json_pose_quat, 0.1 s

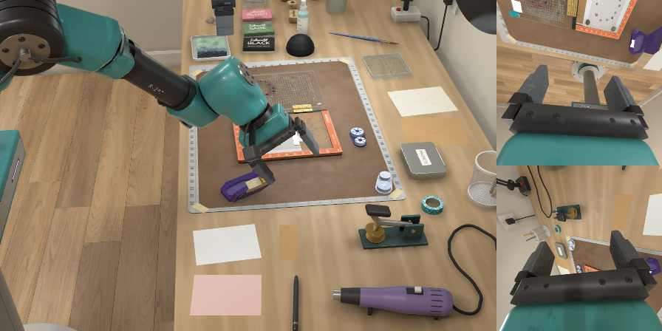R 761 -158 211, 56 -23 -80, -82 -1 -57, 94. L 668 271 301, 0 0 -100, 0 -100 0, 94. Camera 606 -1109 972, 6 78 -62, 99 -10 -2
{"right": {"position": [0.761, -0.158, 0.211], "rotation": [0.134, -0.649, 0.691, -0.289], "gripper": 0.094}, "left": {"position": [0.668, 0.271, 0.301], "rotation": [0.000, -1.000, 0.000, 0.000], "gripper": 0.094}}

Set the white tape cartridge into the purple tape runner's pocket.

{"right": {"position": [0.810, -0.137, 0.199], "rotation": [0.122, -0.733, 0.569, -0.351]}}
